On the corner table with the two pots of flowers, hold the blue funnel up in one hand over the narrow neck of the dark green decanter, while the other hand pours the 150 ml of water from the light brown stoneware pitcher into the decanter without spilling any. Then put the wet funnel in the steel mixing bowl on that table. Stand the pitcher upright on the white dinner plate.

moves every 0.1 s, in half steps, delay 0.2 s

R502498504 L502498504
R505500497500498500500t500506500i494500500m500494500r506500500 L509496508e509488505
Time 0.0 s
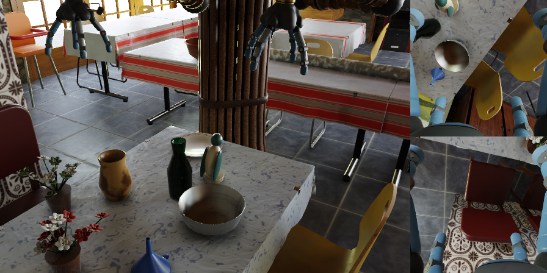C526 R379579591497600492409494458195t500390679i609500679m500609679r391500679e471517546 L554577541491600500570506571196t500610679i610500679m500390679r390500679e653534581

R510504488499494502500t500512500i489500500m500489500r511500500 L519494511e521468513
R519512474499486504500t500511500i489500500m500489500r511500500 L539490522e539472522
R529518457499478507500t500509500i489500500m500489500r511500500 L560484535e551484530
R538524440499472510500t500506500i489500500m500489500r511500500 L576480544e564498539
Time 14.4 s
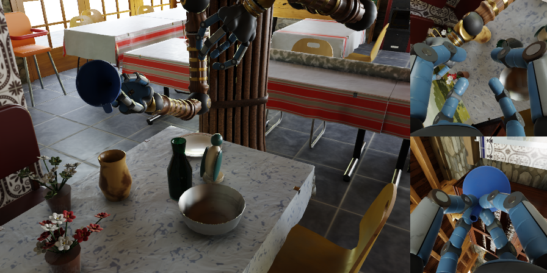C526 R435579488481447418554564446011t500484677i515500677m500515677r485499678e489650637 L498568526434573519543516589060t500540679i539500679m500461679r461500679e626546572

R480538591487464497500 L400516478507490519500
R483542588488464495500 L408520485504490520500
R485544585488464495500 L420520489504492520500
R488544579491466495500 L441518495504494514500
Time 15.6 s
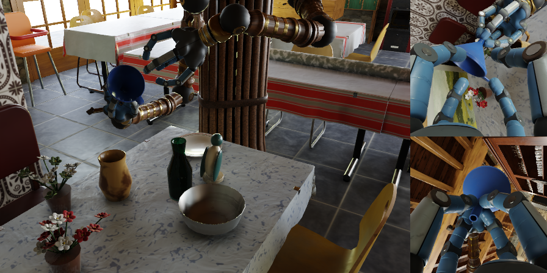C526 R430598529522433429583550478011t500484677i515500677m500515677r486500678e471650667 L460576518417553517529515594060t500540679i539500679m500461679r461500679e598558572

Ri468499477m500474482
hold
hold
R503500503 L506496505
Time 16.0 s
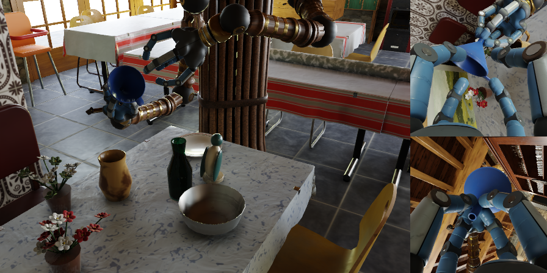C526 R430598529522433430583551478012t500483678i515499678m500514677r485499679e471650666 L460576518417553517529516594060t500540679i539500679m500461679r461500679e598559572

R504500501
L505496504
hold
hold
L493502505t500498500i497500500m500503500r503500500
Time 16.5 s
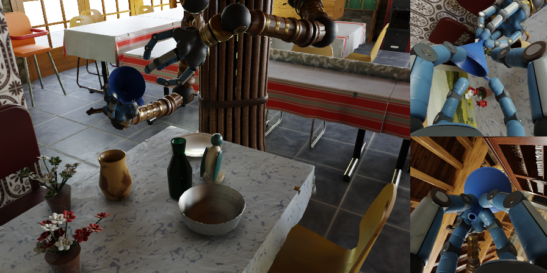C526 R430598529522433430583551478012t500483678i515499678m500514677r485499679e471650666 L461576518417553517529516594060t500540679i539500679m500461679r461500679e599559572

L486508507t500496500i495500500m500505500r505500500
L475518510t500496500i495500500m500505500r505500500
L466526513498498499500t500496500i495500500m500505500r505500500
Rt499518489i468500476m499475483r535500474 L460530513t500498499i495500498m500505498r505500498
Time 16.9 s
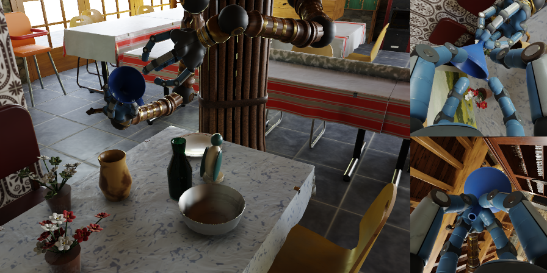C526 R430598529522433430583551478012t500483678i515499678m500514677r485499679e471650666 L458577519417553517529516594054t500537679i536500679m500464679r464500679e597559572

L463526513t500489496i483500493m500517493r517500493
L472518511498500499500t500499500i498500499m500502499r502500499
L486510507t500494498i491500496m500509496r510500496
Lt500504503i508500504m500492504r491500504
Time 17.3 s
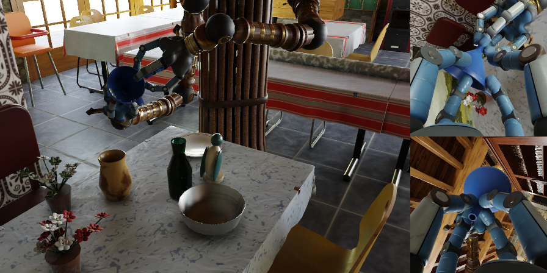C526 R430598529522433430583551478012t500483678i515499678m500514677r485499679e471650666 L449584521417553517529516594036t500530676i525500675m500475675r474500676e591561573

L502498504i507500503m500493503r491500504
Lr488500505
Lr496500501
Lr500499500
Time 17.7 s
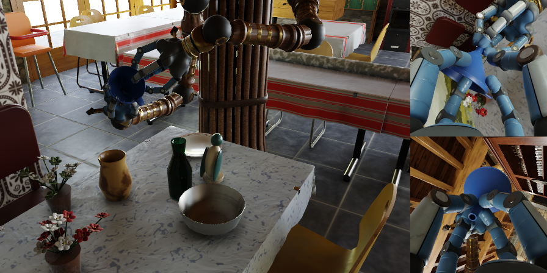C526 R430598529522433430583551478012t500483678i515499678m500514677r485499679e471650666 L448585521417554516529516594043t500532679i531500678m500469678r468500679e589561573

Lr502500499
Lt500494499i496500500m500504500r506500499
hold
Li495500500m500505500r505500500
Ri468499476m500476484 L502498504t500496500i495500500m500505500r505500500
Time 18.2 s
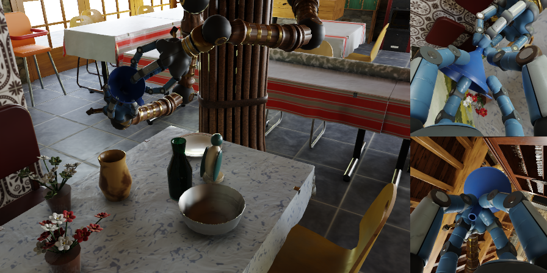C526 R430598529522433430583551478012t500483678i515499678m500514677r485499679e471650666 L448585521417554516529516594041t500530679i531500679m500469679r469500679e589561573

Lt500496501i495500500m500505500r505500500
Li495500500m500505500r505500500
Lt500495500i495500500m500505500r505500500
Lt500494500i495500500m500505500r506500500
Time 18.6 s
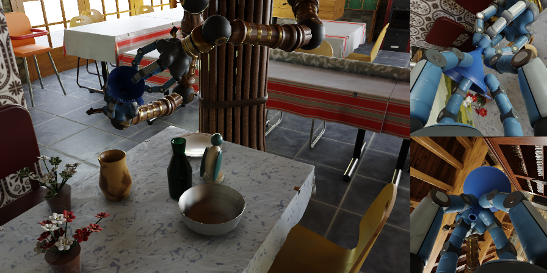C526 R430598529522433430583551478012t500483678i515499678m500514677r485499679e471650666 L448585521417554516529516594030t500524679i525500679m500475679r474500679e589561573

Lt500494500i495500500m500505500r506500500
Lt500495500i494500500m500505500r507499499
Lt500494500i494500500m500505500r507499499
Lt500494500i494500500m500506500r507499499
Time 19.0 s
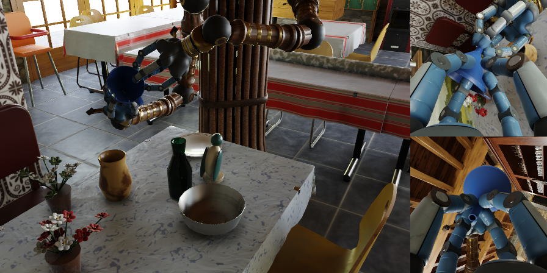C526 R430598529522433430583551478012t500483678i515499678m500514677r485499679e471650666 L448585521417554516529516594020t500518679i521500679m500479679r478501680e589561573

Lt500494499i493500499m500501499r507499499
Lt500494499i493499499r507499499
Lt500495500i492499499r507499499
Lt500495500i492499499r507499499
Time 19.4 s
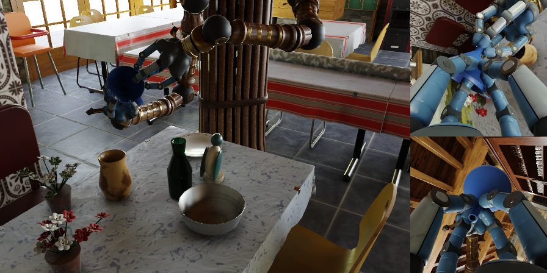C526 R430598529522433430583551478011t500483678i515499678m500514677r485499679e471650666 L448585521417554516529516594009t500511679i516501680m500483680r484501680e589561573

Li492500498r508500498
Lt500496497i492500495m500506497r507500496
Lt500496496i492500494m500507497r507500495
Lt500493497i490500495m500509497r509500495
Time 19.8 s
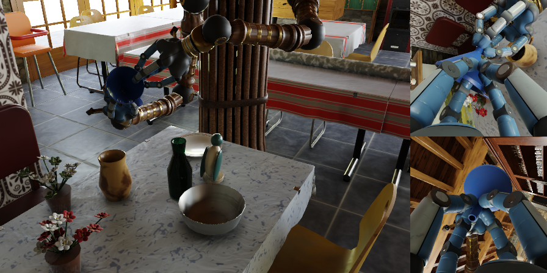C526 R430598529522433429583551478011t500483678i515499677m500514677r485499679e471650666 L448585521417554516529516594009t500509681i513500682m500480680r487500681e589561573

Lt500494497
hold
Li491500495r508499496
Rt500509495i482499489m500488493r520500488 Li491499495
Rt500499500i499500500m500499500r501500500 Lt500495497
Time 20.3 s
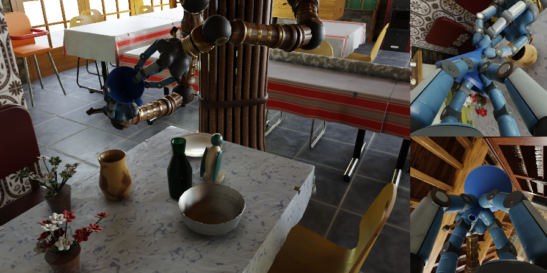C526 R430598529522433429583551478012t500483678i515499677m500514677r485499679e471650666 L448585521417554516529516594007t500509680i512500681m499482680r487500681e589561573

Ri501500500m500501500r499500500 Li492499495
Rt500499500i501500500m500501500r499500500
Rt500499499i501500499m500502499r499500499
Rt500498499i502500499m500502499r498500499 Li492499496r507499496
Rt500490500i510501500m500510500r488501499
R502498504t500485501i518501500m500516501r482501499 Lt500496497r507498496
Rt500482501i520501501m500520502r480501500 Li493498496
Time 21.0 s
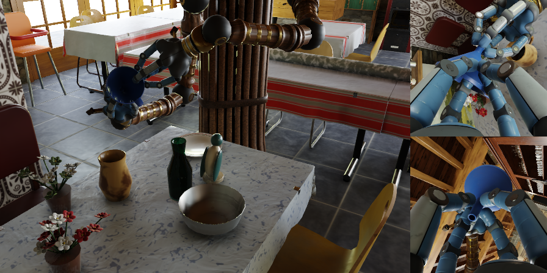C526 R430598529522433430583551478018t500480677i518499678m500517677r482499679e471650666 L448585521417554516529516594007t500509679i512500681m499482680r487500681e589561573

Rt500482501i520500501m500521502r480500501
Rt500482500i518500501m500520501r481500501
Rt500482500i518500500m500520500r481500500 Lr506498496
Rt500482500i518500500m500519500r482500500
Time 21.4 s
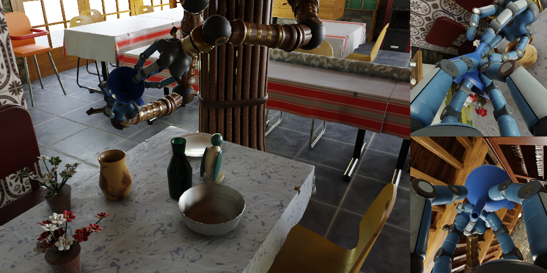C526 R430598529522433430583551478057t500460679i538500678m500537678r462500678e471650666 L448585521417554516529516594007t500509679i512499681m499482680r487500680e589561573

Rt500482500i519500500m500519500r482500500
Rt500483500i519500500m500519500r481500500 Lr506498497
Rt500483500i519500500m500519500r481500500 Lt500497498
Rt500483500i519500500m500519500r481500500 Li494498496
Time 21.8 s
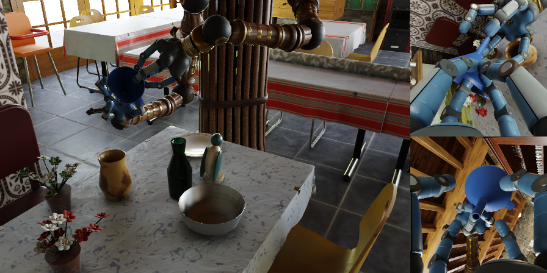C526 R430598529522433430583551478103t500437679i560500679m500560679r440500679e471650666 L448585521417554516529516594007t500509679i512499680m499482680r487500680e589561573

Rt500482500i519500500m500518500r481500500
Rt500482500i518500500m500518500r482500500
Rt500484500i518500500m500518500r482500500 Lr505497497
Rt500483500i518500500m500518500r482500500 Lt500497498
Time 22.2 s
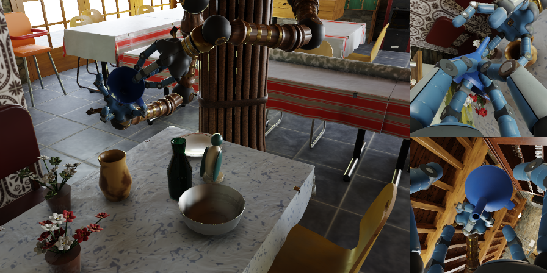C526 R430598529522433430583551478143t500418679i580500679m500580679r420500679e471650666 L448585521417554516529516594008t500509679i512499680m499482680r487500680e589561573

Rt500487500i515500500m500516500r485500500
Rt500492500 Li494497497
Rt500497500i504500500
Rr499500500
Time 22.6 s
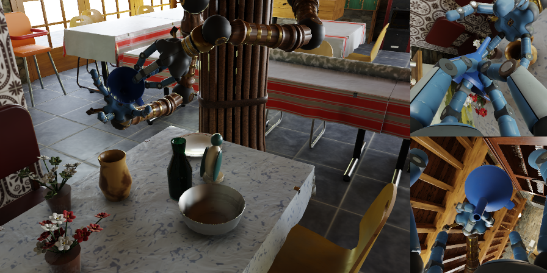C526 R430598529522433430583551478193t500393679i606500679m500606679r394500679e471650666 L448585521417554516529516594007t500509678i513499680m499482680r487500680e589561573

hold
Li495497497
hold
hold
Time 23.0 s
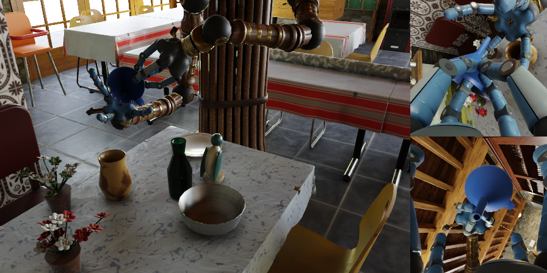C526 R430598529522433430583551478195t500390679i610500679m500610679r390500679e471650666 L448585521417554516529516594008t500509678i513499680m499482680r487500680e589561573

Lt500498498
R502498504 Lr504497497
Re496500499
R499502510
R497508516
R489518528
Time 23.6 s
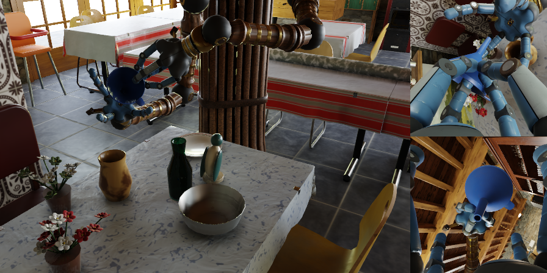C526 R430599529522433430583551478195t500390679i610500679m500610679r390500679e470650667 L448585521417554516529516594008t500509678i513499680m499482680r487500679e589561573

R483526541502500504500e503498515
R477526551501502511500e508500512
R475520555502502520500
R469512552505502528500
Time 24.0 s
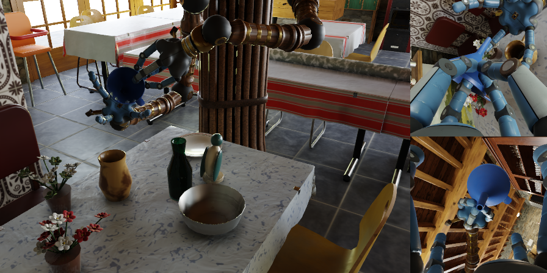C526 R426604536523434429582553478195t500390679i610500679m500610679r390500679e470649671 L448585521417554516529516594008t500509678i513499680m499482680r487500679e589561573

R467502548506504534500 L502496501
R467500545506506536500 L504496501
R466506542506506536500e470494501 L510494501496500499500
R469514537506504536500e461490506 L520496498488502498500
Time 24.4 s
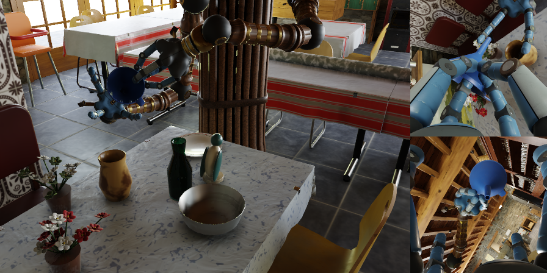C526 R420606545533441426570568478195t500390679i610500679m500610679r390500679e468648674 L448585521417554516529516594008t500509678i513499680m499482680r487500679e589561573

R473526532504504538500e457488511 L531496500481506494500
R477536527504506538500e456486518 L543502508475508492500r504496498
R481542523506506536500e459484520 L552508516470508492500
R484544518506506536500 L557514522468510491500
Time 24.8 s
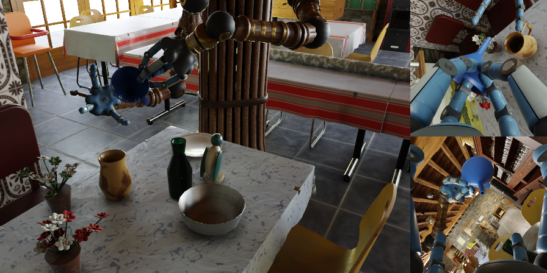C526 R413612553546458422544587479195t500390679i610500679m500610679r390500679e460646676 L453584520419558512532525591008t500509678i513499680m499482680r487500679e593560572

R487546515506506536500 L555520528467512490500
R487550512507506535500e461478530 L551526533467512490500
R489550509509506536500 L550526534468510491500
R492550509507506538500 L548526536468510491500
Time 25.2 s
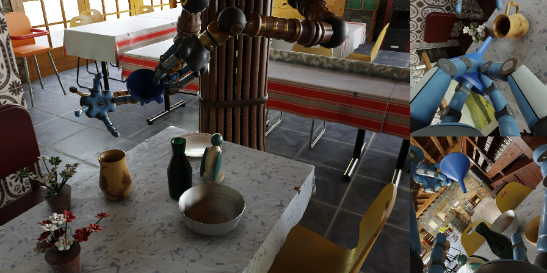C526 R409623556552475418517597481195t500390679i610500679m500610679r390500679e453643681 L465589525424565502541545580008t500509678i513499680m499482680r487499679e608559572

R494550508507506538500 L547530535467512490500
R495550506507506538500 L546534532467512490500
R495550506507506538500 L545536533467510490500
R497550503507506535500 L542538534468510491500i496497497
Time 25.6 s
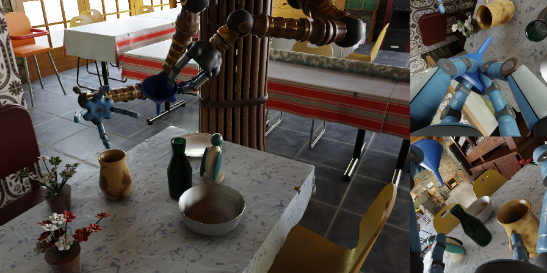C526 R407636558552494415488598486195t500390679i610500679m500610679r390500679e449640686 L475596531428569491550560562008t500509678i513499680m499482680r487499679e622559573

R497550500507504535500 L539542531468510491500
R498552499507504538500 L532544524469510490500t500498499
R500552497507506538500 L524542521472508492500
R501550496509508536500 L515534516478506495500
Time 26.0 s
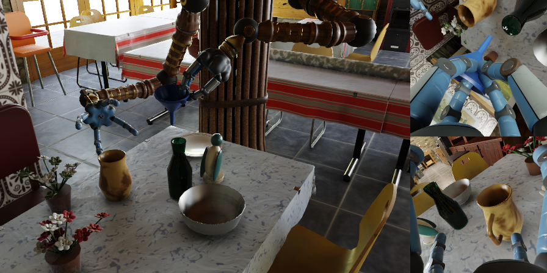C526 R406648558548512413461592491195t500390679i610500679m500610679r390500679e449639688 L484605537432570478558570542008t500509677i513499679m499482680r487499679e633559575

R504550493509506536500 L511522509485504495500
R506546492507506535500 L506510505i496496498
R506542492505504531500
R504532495503504524500 L502498504500500500500
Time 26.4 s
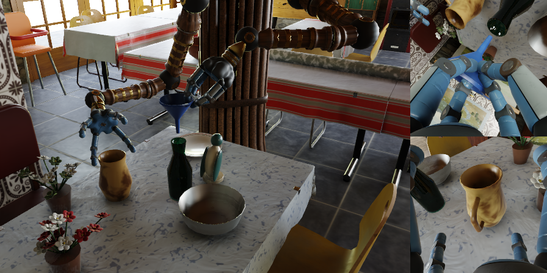C526 R406661556538529412436577498195t500390679i610500679m500610679r390500679e453640690 L487612539434569471563572529008t500509678i513499679m499482680r487499679e637562577

R503520497503504515500 Lm501508496
R503508500503502508500
hold
R502498501
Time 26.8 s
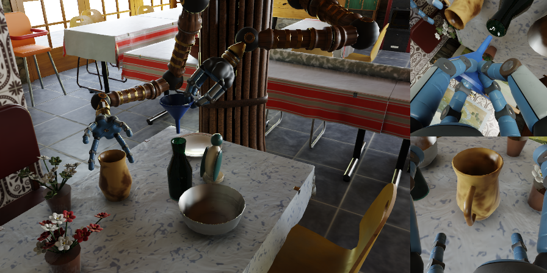C526 R406668554531537412425566502195t500390679i610500679m500610679r390500679e456641692 L487612539434569471563572529008t500509678i513499679m499482680r487499679e637562577

hold
hold
Li495497498
R502498501t500503500i497500500m500497500r503500500
R505502494t500509500i491500500m500491500r509500500 Lt500499499
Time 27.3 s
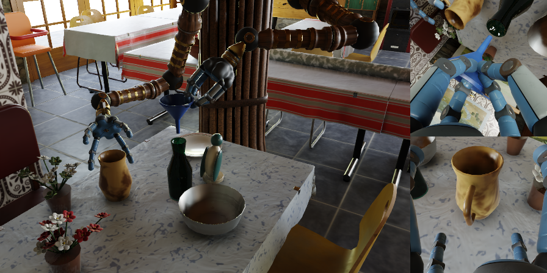C526 R406668554530538412425566502195t500390679i610500679m500610679r390500679e456641692 L487612539434569471563572529008t500509678i513498679m499481680r487499679e637562577

R509508484499498502500t500512500i488500500m500488500r511500500
R514514468t500510499i489500499m500490499r510500499
R519520456500496500500t500507499i491500499m500491499r509500499
R520524452t500505500i496500500m500497500r504500500
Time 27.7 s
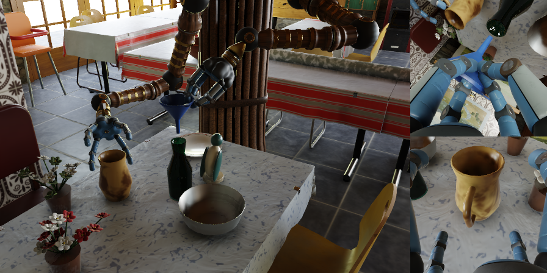C526 R407669552531537413424566501183t500399679i601500679m500601680r399500680e456641690 L487612539434569471563572529008t500509677i513499679m499481680r487499679e637562577

R520524449500498500500t500499501i495500501m500496501r504500501
R520522452499498502500t500509503i477500502m500477502r522500502e491508461
R519520456499498502500t500500499i500501500m500499500r501500500
R513514469t500506500i493500500m500493500r508500500
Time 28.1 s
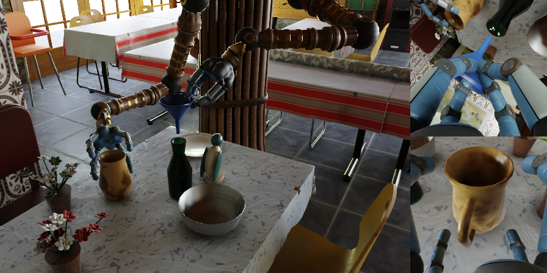C526 R411674541533537413425566499169t500406679i593500679m500594679r406500679e455644681 L487612539434569471563572529008t500509677i513499679m499481680r487499679e637562577

R508506481500500500500t500497498i512500498m500512498r489501498
R504500493m500507499 Lr504497498
Ri508500499m500508499r492500499 Lt500498499
Rt500499500m500503500r497500500
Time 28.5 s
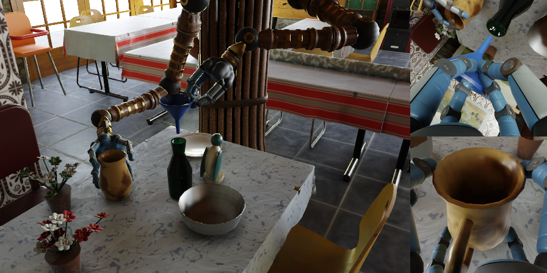C526 R414678534535537414425566498156t500410679i585500680m500586680r415500680e454644676 L487612539434569471563572529008t500509677i513499679m499481680r487499679e637562577

hold
R503498503t500507500i497500500m500498500r503500500
Ri495500500m500496500r505500500
Ri495500500
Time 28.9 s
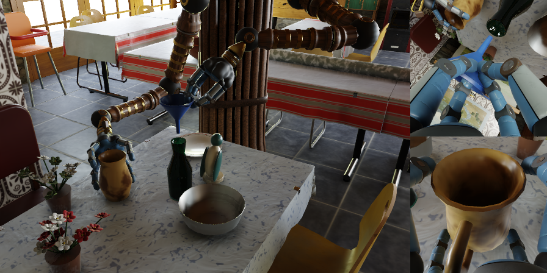C526 R414678533535537414425566498167t500407679i593500679m500594679r407500679e454645675 L487612539434569471563572529008t500509677i513499679m499481680r487499679e637562577

Rt500501500i495500500m500496500r505500500
Ri495500500m500496500r505500500
Ri495500500m500496500r505500500
Rt500502500i495500500m500496500r505500500
Rt500503500i495500500m500496500r505500500
Rt500504500i495500500m499500500r501500500
Rt500503500i495500500m500501500
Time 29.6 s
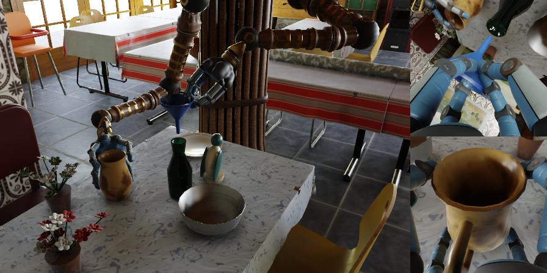C526 R414678533535537414425566498153t500414679i583500679m500587679r416500679e454645676 L487612539434569471563572529008t500509677i513499679m499481680r487499679e637562577

Rt500503500i495500500
Rt500503500i495500500
Rt500503500i495500500
Rt500503500i495500500
Ri495500500 Li495498498
Rt500502500i495500500
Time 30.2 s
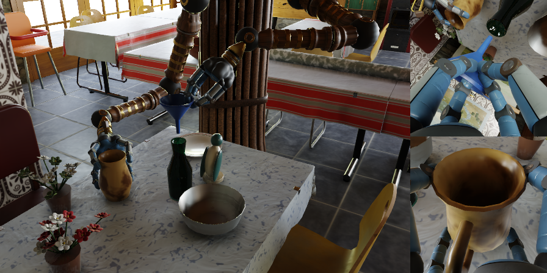C526 R414678533535537414425566498148t500420679i575500679m500587679r416500679e454645676 L487612539434569471563572529008t500509677i513499679m499481680r487499679e637562577

Rt500502500i495500500
Ri495500500
Rt500502500i495500500 Li495497497
Rt500502500i501500500
Rt500504500i501500500
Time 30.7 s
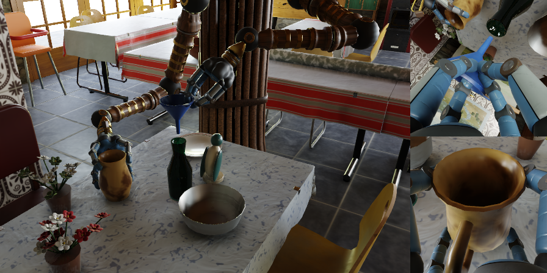C526 R414678533535537414425566498144t500423679i568500679m500587679r416500679e454645676 L487612539434569471563572529008t500509677i513499680m499481680r487499679e637562577

Rt500505500
hold
Rt500504500i491499499m500491500r510500500
Rt500518498i471499494m500470499r530500498
Rt500531494i454499486m500450494r549500492
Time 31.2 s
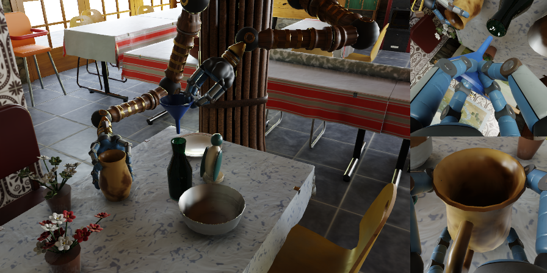C526 R414678533535537414425566498140t500428679i568501679m500587679r416500679e454645676 L487612539434569471563572529008t500509677i513499679m499481680r487499679e637562577

Rt500534492i451499483m499446491r554501489
Rt500528493i450498482m498447490r552504489
Ri449496482r551506489
Rr551507489
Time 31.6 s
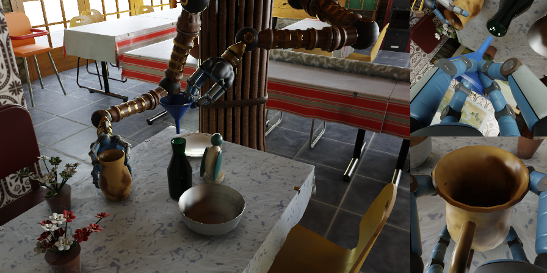C526 R414679533534537414424565498126t500436678i565503678m502582679r422497679e454645676 L487612539434569471563572529008t500509677i513499679m499481680r487499679e637562577

hold
hold
Ri449494482r551508489
R502494501r551509489
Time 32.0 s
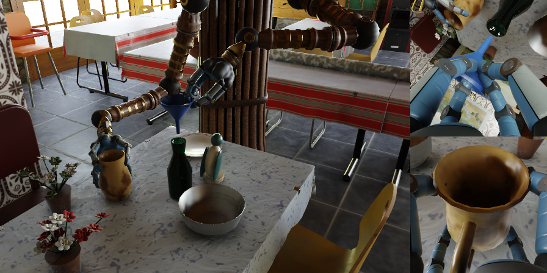C526 R414679533534538414424565498125t500437678i565503678m502581679r422497679e454645676 L487612539434569471563572529008t500509677i513499679m499481680r487499679e637562577

hold
Rm497448490r551510489
hold
Rt500525494i449493482m496448490r551511488
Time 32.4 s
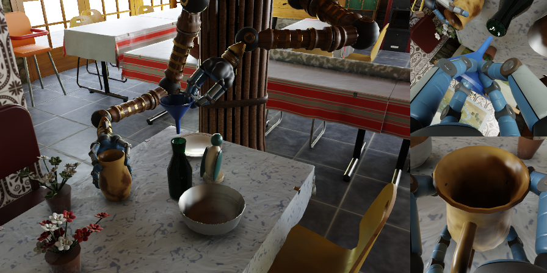C526 R414678533535537414425566498125t500437678i565503678m502581679r422498679e454645675 L487612539434569471563572529008t500509677i513499679m499481680r487499679e637562577

R500494503
R500488503i450492482r551512488 L502500504
R502480504 L503504503500502500500
R503466503i451492483r551512488 L504510501500504500500
